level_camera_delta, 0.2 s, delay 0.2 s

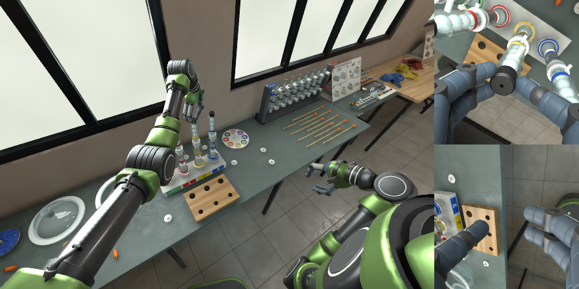R 358 583 347, -24 92 33, 52 40 -75, 34, tips 0 -26 145, 12 25 147, -12 25 146. L -105 515 627, -10 98 -15, 55 18 81, 17, tips 0 16 143, 12 -18 147, -12 -18 146. Base. Camera 1691, 0 74 67, 100 0 0

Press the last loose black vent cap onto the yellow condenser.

R500500500500500500500t500500500i500500500m500500500 L496465494502501499517t500510502i500492500m500492500 B500500500
